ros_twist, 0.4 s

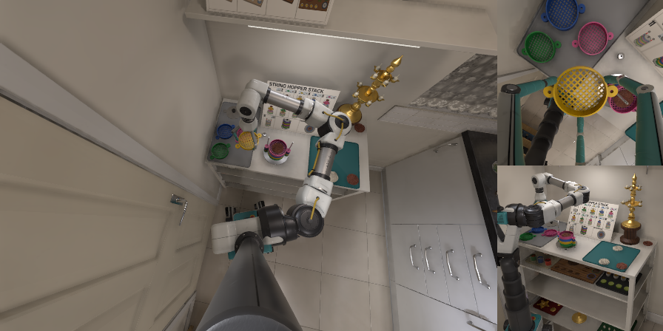R 476 -83 210, 1 0 -100, -19 -98 0, 104, tips 0 -57 199, 52 30 199, -51 30 199. Base. Camera 50 -15 1018, 33 -5 -94, -17 -99 0

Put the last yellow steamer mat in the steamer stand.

twist: {linear: {x: -0.021, y: -0.177, z: 0.032}, angular: {x: 0.02, y: 0.00, z: -0.72}}
gripper: {position: 0.090}
thumb: {thumb_x: 0.000, thumb_y: 0.000, thumb_z: 0.000}
index: {index_x: -0.003, index_y: 0.002, index_z: 0.000}
middle: {middle_x: 0.000, middle_y: 0.000, middle_z: 0.000}
cmd_vel: {linear: {x: 0.000, y: 0.000}, angular: {z: 0.000}}
